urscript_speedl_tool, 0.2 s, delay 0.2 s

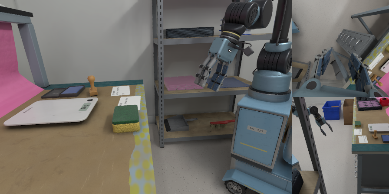R 226 181 598, -39 91 -9, -83 -40 -40, 65. Camera 981, -2 36 93, 100 4 0

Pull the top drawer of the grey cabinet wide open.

speedl(in_tool([0.081, 0.083, 0.202, -0.32, -0.16, 0.30]), a=5)
rq_move(147)
